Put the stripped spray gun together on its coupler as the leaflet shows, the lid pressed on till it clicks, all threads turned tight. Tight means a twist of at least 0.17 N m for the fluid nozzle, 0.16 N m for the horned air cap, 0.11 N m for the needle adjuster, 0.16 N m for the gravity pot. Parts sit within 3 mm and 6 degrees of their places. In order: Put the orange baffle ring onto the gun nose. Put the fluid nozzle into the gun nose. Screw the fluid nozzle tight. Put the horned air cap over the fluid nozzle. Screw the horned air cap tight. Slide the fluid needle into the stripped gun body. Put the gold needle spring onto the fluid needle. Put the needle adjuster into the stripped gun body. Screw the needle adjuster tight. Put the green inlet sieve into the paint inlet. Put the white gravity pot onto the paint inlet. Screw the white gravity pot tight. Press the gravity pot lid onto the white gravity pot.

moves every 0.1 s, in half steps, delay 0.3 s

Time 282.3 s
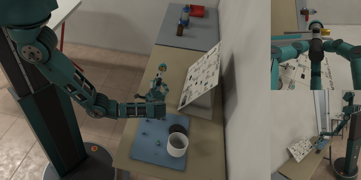C544 R534692457525500597539408490027t500478652i519511652m481511652e462671400

R498500500474502398500t500502500i499499500m502499500
R498500500484502434500t500504500i497498500m504498500
Rt500504500
Rt500504500i497498500m504498500
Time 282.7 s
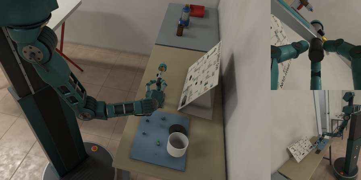C544 R534691457525500597471404508029t500477652i520511652m481511652e449677401

Rt500499500i497498500m499500500
R500500500500500502500t500499500i499499501
R500500500502500511500t500510495i489493494m513492493
R502500500512500545500t500519491i479488487m524486486
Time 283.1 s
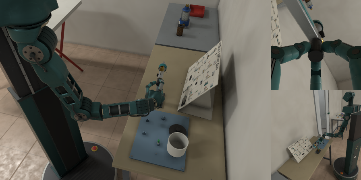C544 R534691457525500597445418514022t500481653i517510652m483510653e443679401

R502500500523500584500t500517492m522488487
R502502500528500605500t500519491i479488486m524486485
R502502500529500611500t500521488i476486483m526485482
R500502498530498613500t500524486i473485480m529483479
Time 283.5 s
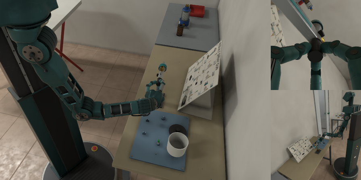C544 R534691457525500597463408510018t500482652i515508651m485509652e445678401

R500504500530498613500t500526484i471483478m531482476
R498498500531498611500t500524486i469482476
R500496498531500611500i469482477
R502500498530500613500
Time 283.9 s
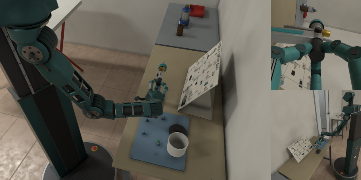C544 R534692457526500597538408490017t500484651i516509651m486508651e458673400

R498502500529498607500
R500496500520498569500
Rm529484478
Ri469482476m532483476
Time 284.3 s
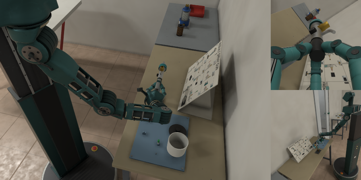C544 R534692457526501597591465476017t500485651i517510652m487507651e471666399

hold
Ri470483477m533483476
Ri470483478m533483476
Rt500518490i476487484m526486483
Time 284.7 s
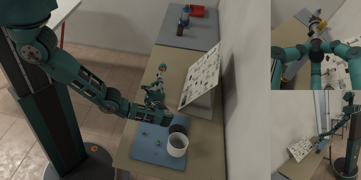C544 R533691457525500597596484475017t500485651i515509651m485509651e476662399

Rt500506497i491495496m510495496
Rt500499500i501500500m500500501
Rt500499500m499500500
R502502500t500499500i501501500m499501500
Rt500499499i501501499m498501499
Rt500496500i503502500m496502500
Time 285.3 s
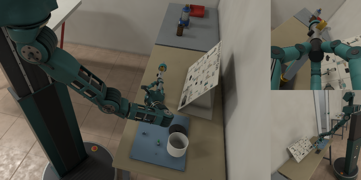C544 R534691457525500597596485475021t500482652i517510652m484510652e476662398

Rt500494500i504503500m496502500
hold
Rt500497501
hold
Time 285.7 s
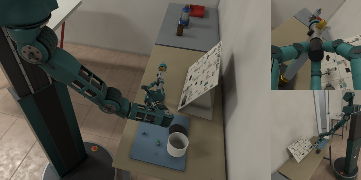C544 R534692457525500597596485475027t500479651i519511652m481511652e476662398

hold
Rm499500500
R500500498498500498500
R499500496498500491500
R498500491494500479500
R494500487492500466500
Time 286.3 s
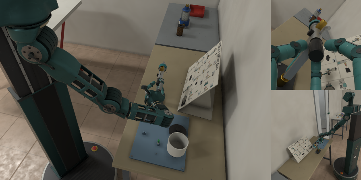C544 R534692457525500597596485475034t500475653i522513652m479512652e476661398

R494498479487500451500
R493500474483500438500t500503500i499499501m502499501
R494506466476496433500t500505500i497498501m503498501
R497516459469492433500t500505500i496498500m504498500
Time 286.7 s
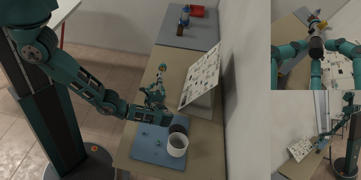C544 R533692456525500597593471476034t500475653i522513652m478513652e473664398

R503526448459486438500t500501500i498499500m502499500
R507534440447482444500t500506497i492495496m509495496
R511542431438478450500t500501500i498499500m502499500
R512548425431474457500t500504499i495497498m505497498
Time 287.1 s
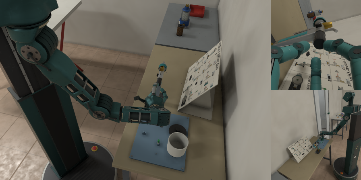C544 R532694448522507597566426490026t500480653i519511653m481511653e466669396

R511546419425470464500t500508497i490494495m509495495
R505540416422468472500t500498501i501501501m498501501
R500534411419468477500
R495528408418468483500
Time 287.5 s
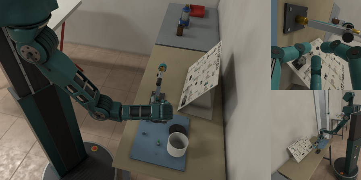C544 R534704433514542589535413536016t500483651i514508651m486508651e466668395

R487516402416466491500
R485504402417468497500
R488492408425472500500
R492486421435478502500
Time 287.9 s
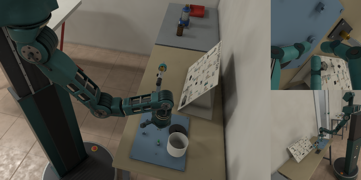C544 R534712413506583555508444583021t500481653i516509652m484509652e467668397

R496484442453484502500
R499488463469490501500
R501494482484494501500
R501498496
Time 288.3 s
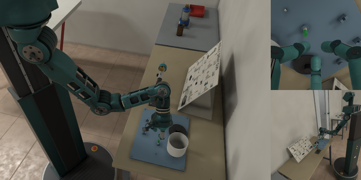C544 R532710393501600510491490599022t500480653i516510652m484509652e466669402

hold
hold
R500508500
R500516500
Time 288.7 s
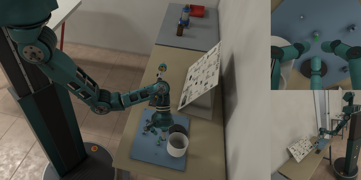C544 R532709389500600500487500599022t500480653i516510652m484509652e466669403

R500528500
R500536502
R498542502
R500542500502502498500
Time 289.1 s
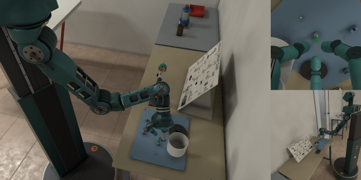C544 R532711389500600500487500599022t500480653i516510652m484509652e466669403

R500536500
R500528500
R500516500
R500508500
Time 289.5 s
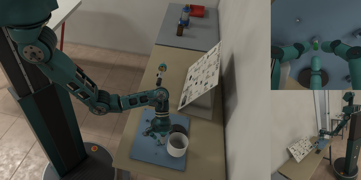C544 R532719390500600501488499599022t500480653i516510652m484509652e464670403

R500504500
hold
hold
Rt500503500i498499500m502499500
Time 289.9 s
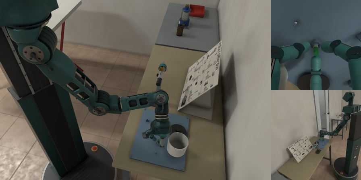C544 R532723390500600501488499599022t500480653i516510652m484509652e464670403

Rt500505500i496498500m504498500
Rt500505500
Rt500505500i496498500m504497500
Rt500505500i496498500m504497500
Rt500505500i496498500m504497500
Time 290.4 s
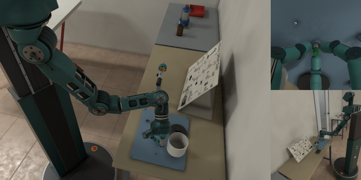C544 R532723390500600501488499599016t500484653i514508652m486508653e464670403

Rt500505500i496497500m505497500
Rt500502499i498499499m502499499
Rt500505497i494496496m506496496
Rt500507496i491495494m509495494
